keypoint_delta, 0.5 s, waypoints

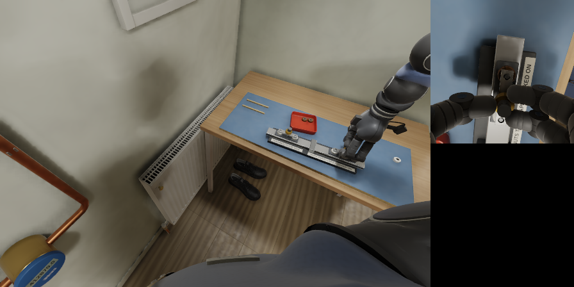R 471 536 394, 0 100 0, -40 0 -92, 10, tips 0 -18 158, 15 14 160, -15 14 160. Base. Camera 606, 0 78 62, 100 -1 0

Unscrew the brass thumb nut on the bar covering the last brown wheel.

R498500500477500489522500510t500509495i500491496m500492496 B500500500
